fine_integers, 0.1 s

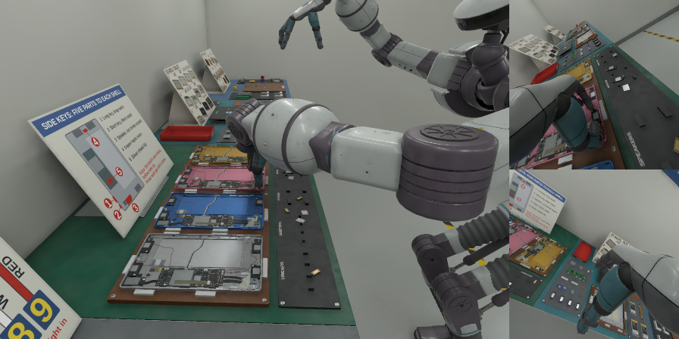R 648 -418 360, 0 0 -100, 100 0 0, 119, tips 21 -14 152, 30 130 154, 6 130 155. L 775 79 9, -4 -3 -100, -16 99 -2, 17, tips 24 -32 133, 26 -83 136, 9 -55 81. Base. Camera 693 970 444, 9 -91 -41, -100 -10 -1
64841,-41842,35986,-22214,-22210,5,11900,2128,-1357,15191,2994,12958,15361,573,13025,15452,77463,7900,867,2517,-30905,387,1695,2420,-3183,13341,2586,-8319,13594,868,-5517,8111,0,0,0

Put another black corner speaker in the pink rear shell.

64846,-41836,35980,-22213,-22209,15,11900,2125,-1353,15192,2996,12954,15362,572,13023,15453,77464,7901,619,2382,-30913,387,187,2405,-3441,13211,2565,-7833,13415,869,-5468,8138,-2,-3,2
